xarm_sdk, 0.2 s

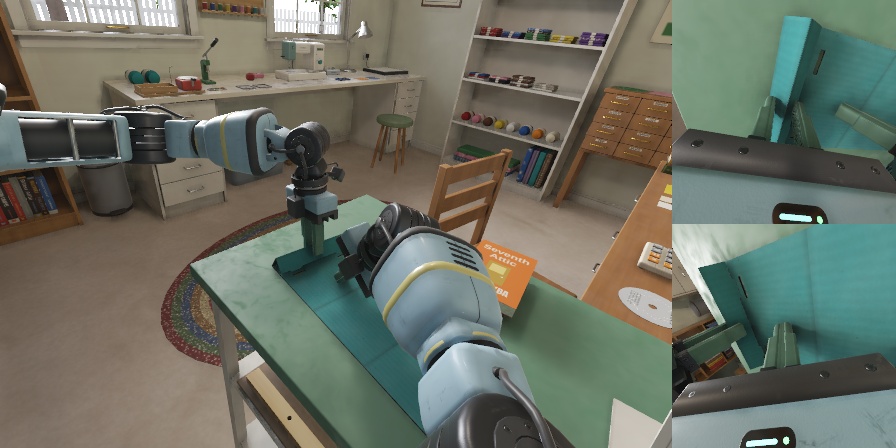R 583 50 15, 2 59 -80, 0 -80 -59, 0. L 583 146 28, 0 -14 -99, -2 -99 14, 23. Base. Camera 245 -308 429, 56 64 -52, 78 -62 7
right.set_servo_cartesian([583.1, 49.9, 15.3, -143.5, -1.1, -0.5])
right.set_gripper_position(0)
left.set_servo_cartesian([583.2, 145.7, 28.2, 172.1, -0.3, -0.9])
left.set_gripper_position(177)
base.move(0.0, 0.0, 0.0)

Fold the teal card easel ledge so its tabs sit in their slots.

right.set_servo_cartesian([583.3, 49.0, -2.8, -144.8, -0.5, -0.6])
left.set_servo_cartesian([584.9, 142.8, 24.2, 176.0, -0.4, -1.0])
left.set_gripper_position(156)
base.move(-0.1, 0.0, 0.0)
